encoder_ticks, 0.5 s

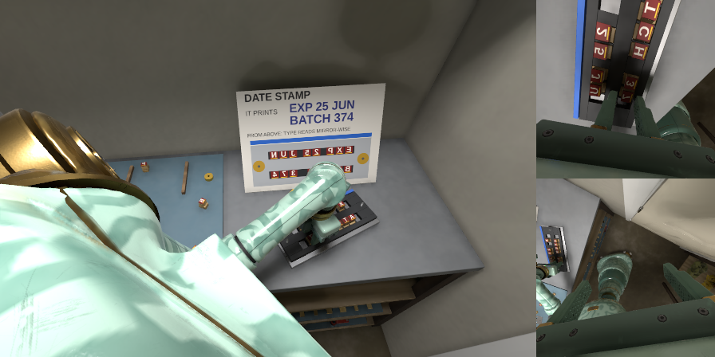R joints 145 40 -123 95 -90 112 -172, 428 -242 533, 2 0 -100, 0 -100 0, 110. L joints 10 2 -8 100 54 -137 44, 382 205 58, -1 0 -100, -28 -96 0, 27. Torso joints 457. Base. Head 46 51. Camera 85 55 669, 44 45 -77, 72 -70 0
3702,2508,650,3133,1029,3326,86,110,2156,2066,1955,3189,2666,490,2547,27,457,0,0,2048,2571,2625

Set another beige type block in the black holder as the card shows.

3702,2509,650,3133,1029,3326,85,110,1960,2125,2086,3427,2796,392,2457,27,457,0,0,2048,2571,2625
